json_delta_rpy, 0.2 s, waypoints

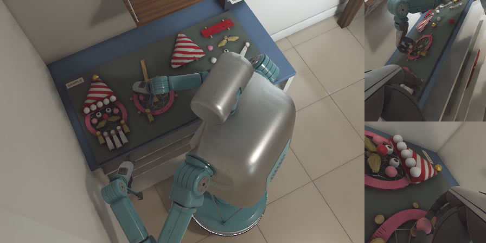R 522 -30 35, 0 0 -100, 100 0 0, 11, tips 18 29 107, 18 64 108, 6 44 65. L 330 310 107, 0 0 -100, -50 87 0, 96, tips 15 12 123, 21 -106 124, 4 -106 125. Base. Camera -78 497 1553, 23 -32 -92, -84 -55 -2

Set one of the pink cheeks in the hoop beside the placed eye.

{"right": {"position": {"x": -0.5, "y": 0.9, "z": -7.0}, "rotation": {"roll": 0.0, "pitch": 0.3, "yaw": 0.2}, "grip": 0.07, "thumb": {"thumb_x": -0.2, "thumb_y": 1.7, "thumb_z": -1.7}, "index": {"index_x": 0.6, "index_y": -3.8, "index_z": -1.6}, "middle": {"middle_x": 0.0, "middle_y": -0.1, "middle_z": 0.4}}, "left": {"position": {"x": 0.1, "y": -0.3, "z": 0.2}}}
